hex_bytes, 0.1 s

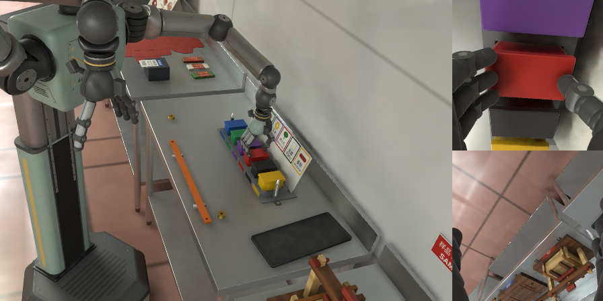R -203 552 814, 0 100 0, 50 0 87, 126, tips 0 -75 145, 23 74 147, 0 74 147, -23 74 147. L 232 1014 1446, 0 100 0, 93 0 36, 58, tips 0 39 145, 23 -37 146, 0 -37 146, -23 -36 146. Base. Camera 1101, 6 58 81, 99 -11 0

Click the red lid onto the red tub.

8008008008008008000008008008008008008008008008008008008007FD7FC822800800800897800800800800800800800800800800800800800800800
